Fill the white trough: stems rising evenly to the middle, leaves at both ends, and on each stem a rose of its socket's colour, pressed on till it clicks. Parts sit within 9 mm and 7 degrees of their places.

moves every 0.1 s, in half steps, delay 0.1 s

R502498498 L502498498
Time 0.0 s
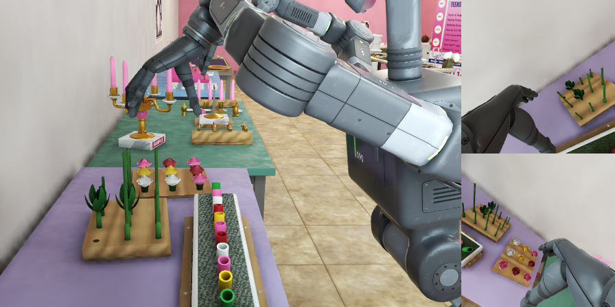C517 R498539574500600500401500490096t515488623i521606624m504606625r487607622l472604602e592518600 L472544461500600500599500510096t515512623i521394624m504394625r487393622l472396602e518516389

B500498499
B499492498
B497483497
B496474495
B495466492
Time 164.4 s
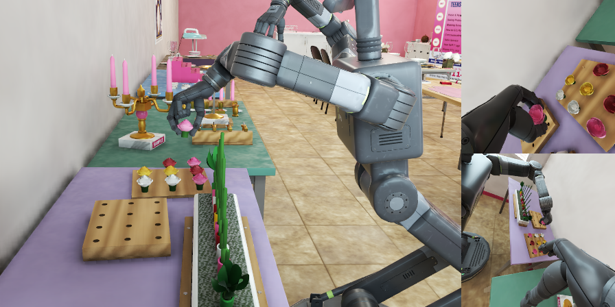C517 R538527646500600500447500415096t515488623i521606624m504606625r487607622l472604602e607520693 L475577549491595471600508496021t515474624i524436626m506440625r490458558l478459553e517522484

L569486416486474502500e532450474
L563494419488478502500e539440479
L556502427490482501500e539446481
L542514441494486499500e525472479
L526528455496490499500e508498485
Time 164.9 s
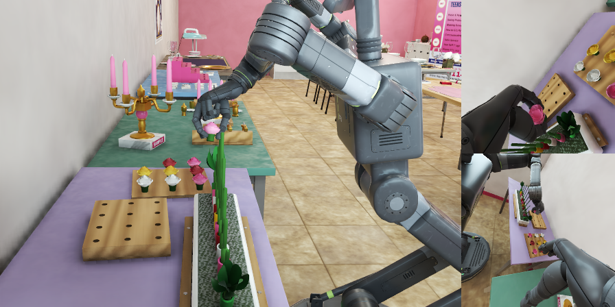C517 R538527646500600500447500415096t515488623i521606624m504606625r487607622l472604602e607520693 L492574528495591460598513516021t515474624i524436626m506440625r490458558l478459553e526509475

L510532471
L502530482
L501518490
hold
L502500498
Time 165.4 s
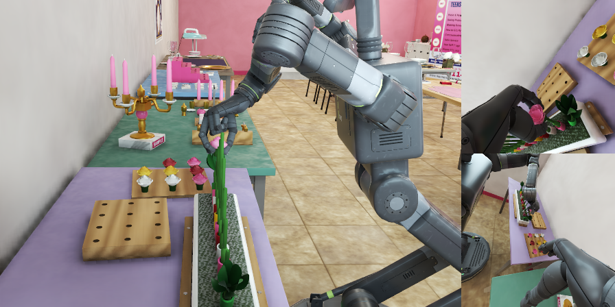C517 R538527646500600500447500415096t515488623i521606624m504606625r487607622l472604602e607520693 L495581521497591458597513520021t515474624i524436626m506440625r490458558l478459553e527510472

hold
hold
hold
L500500498
hold
hold
L500498498
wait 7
L498506498495498495500
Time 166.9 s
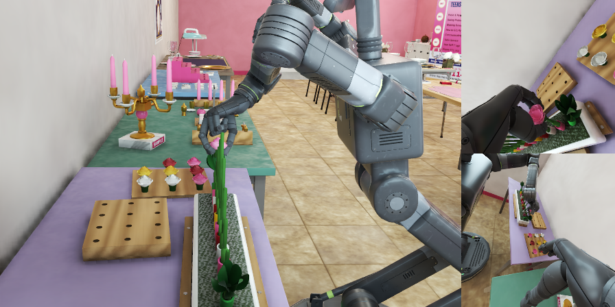C517 R538527646500600500447500415096t515488623i521606624m504606625r487607622l472604602e607520693 L495581521497591458597513520021t515474624i524436626m506440625r490458558l478459553e526511472

L498510498491496491500
L498510498
L501506496
L501506494
L501506494
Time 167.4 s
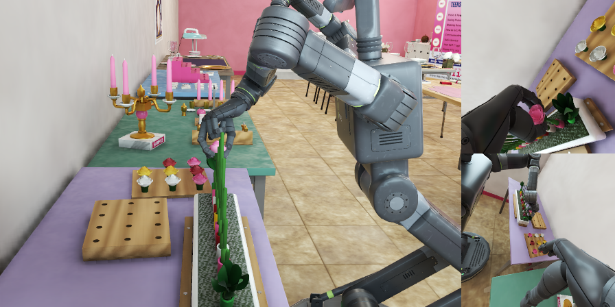C517 R538527646500600500447500415096t515488623i521606624m504606625r487607622l472604602e607520693 L495583520501589454597510521021t515474624i524436626m506440625r490458558l478459553e525512474

L501506494
L501506496
hold
L502500498
hold
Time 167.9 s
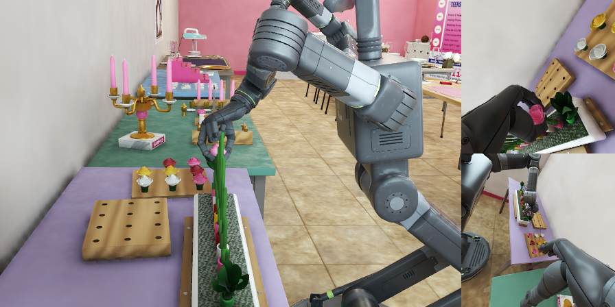C517 R538527646500600500447500415096t515488623i521606624m504606625r487607622l472604602e607520693 L495585520501589454597510521021t515474624i524436626m506440625r490458558l478459553e525513474

hold
hold
L501502496t500497499i500503499m500501499
L501504494t500499500i500501500m500501500
Lt500501500i500499500m500499500
Lt500501500i500498500m500498500
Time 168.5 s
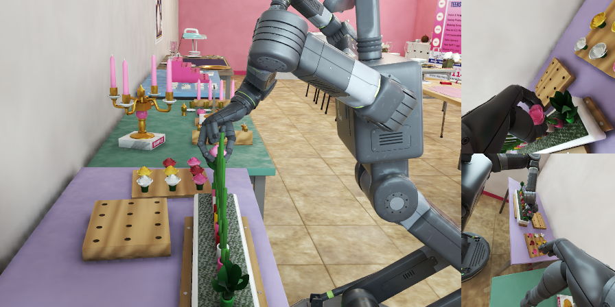C517 R538527646500600500447500415096t515488623i521606624m504606625r487607622l472604602e607520693 L495585519501589454597510521023t515475624i524435626m506440625r490458558l478459553e524513474

Lt500502500i500498500m500497500
L502496500t500503500i500497500m500497500
L501482506502500498500t500508500i500491500m500488500r500500502l500501502
L500468512504500499500t501512500i500487500m500483500r500500504l500501504
L502460514506498499500t501513500i500487499m500483500r500501503
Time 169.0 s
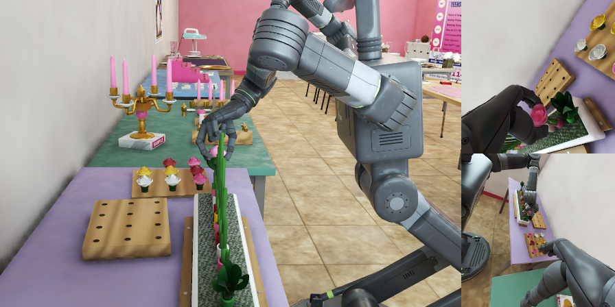C517 R538527646500600500447500415096t515488623i521606624m504606625r487607622l472604602e607520693 L495583520502589455597509521038t514481624i524428626m506430625r490459559l478460554e525513474

L502462512506498497500t500507500r500500502l500500503e512480502
L501476506t500502500m500496500r500500502
Lt500499500l501500502
Lr500500502
Lr500500502
Lr500500502l500501501
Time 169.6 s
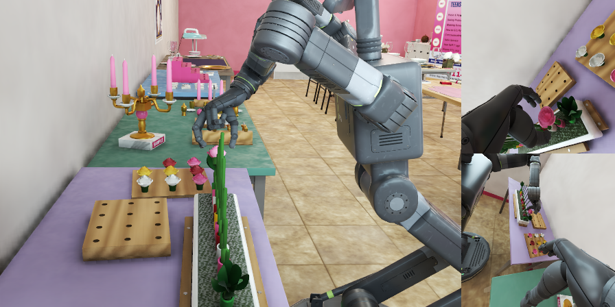C517 R538527646500600500447500415096t515488623i521606624m504606625r487607622l472604602e607520693 L495577523503591458597507522058t515490624i524417625m506417625r490459564l478460558e527509474

hold
Lt500497500i500503500m500503500r500501501
Lt500491500i500509500m500508500r500501501
Lt500488500i500512500m500512500l501500500
Lt500489500i500512500m500512500
Lt500490500i499511500m500512500
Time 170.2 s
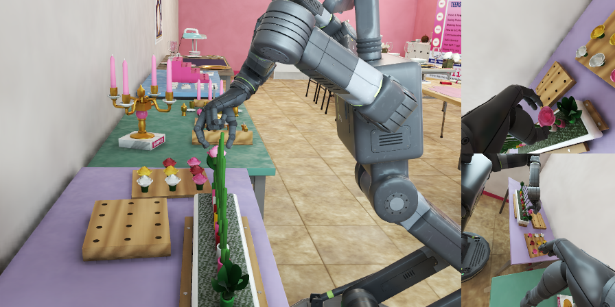C517 R538527646500600500447500415096t515488623i521606624m504606625r487607622l472604602e607520693 L495577523503591458597507522034t515478624i524429625m506429625r490460566l479461559e527509474

Lt500491500i499504500m500505500
Lt500497500i500504500m500505500
Lt500496500i500503500
Lt500497499i500501500m500503499
Lt500499500i500501500m500501500
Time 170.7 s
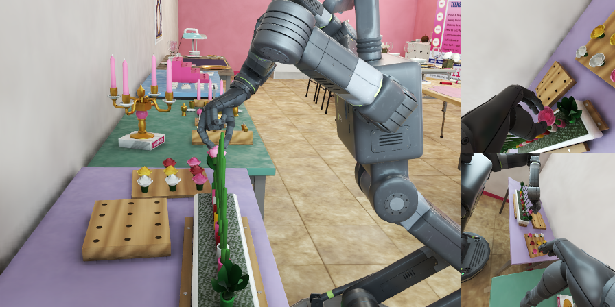C517 R538527646500600500447500415096t515488623i521606624m504606625r487607622l472604602e607520693 L495577523503591458597507522019t515470624i524437625m506437625r490460566l479461559e527509474

Lt500497499i500501500m500502499
L500504502498500500500t501492498i499504499m500504499r500499498l500500498
L498510504496498498500t500499500i500499500m501500500r500499500l500500501
L498512502496498498500t499503501i500499501m500498501r500500501l500500501
L501514496m500497501
L503514490t500503501m500498501
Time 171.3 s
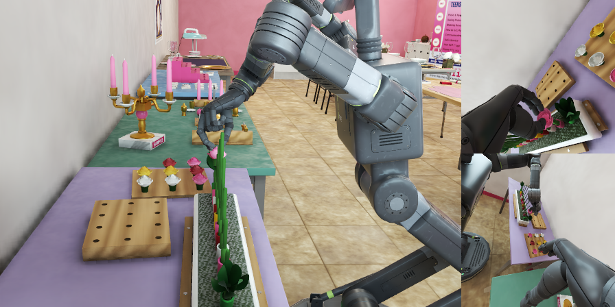C517 R538527646500600500447500415096t515488623i521606624m504606625r487607622l472604602e607520693 L495579524505590456597506523014t515467624i523437625m507438625r490459566l479461560e525510476

L504514488t500502501
hold
hold
hold
hold
hold
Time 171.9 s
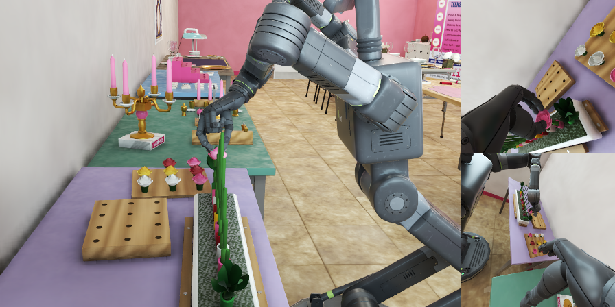C517 R538527646500600500447500415096t515488623i521606624m504606625r487607622l472604602e607520693 L495580523504590456597507523018t515470625i523437626m506437625r490460566l478461560e525510476

L502494500t501506500i500495500m500494501
L501476510t501513500i500489500m500487501e508474519
L493468525502498500500t501518499i500485500m500483500e512458534
L485472540506494503500t500516499i500483499m500484499e503468543
L467490554509490505500t499515499i500483499m500485499
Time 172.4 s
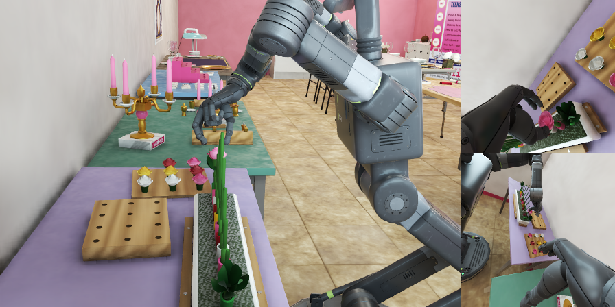C517 R538527645500600500447500415096t515488623i521606624m504606625r487607622l472604602e607520693 L494575527505590457597506524048t516485624i523424626m506421626r490460566l478461560e527506479

L450506562513486508500t499511500i500487500m500489500
L435524562515480508500m500494500
L424532561519478511500
L419540552521476511500
L416544544523474511500
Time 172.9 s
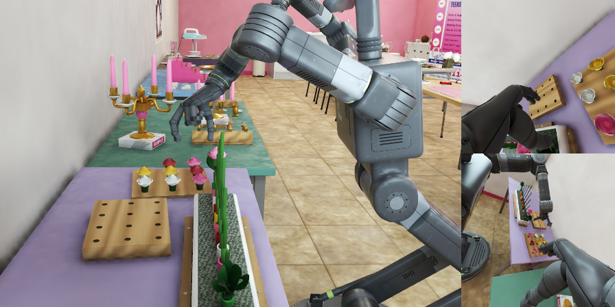C517 R538527646500600500447500415096t515488623i521606624m504606625r487607622l472604602e607520693 L477580544504595470591509541075t515498624i523408626m507408625r490460566l478461560e520510494

L415548535523474513500
L414552529523474513500
L413556521521476513500
L418558514519478511500
L433558505515484510500
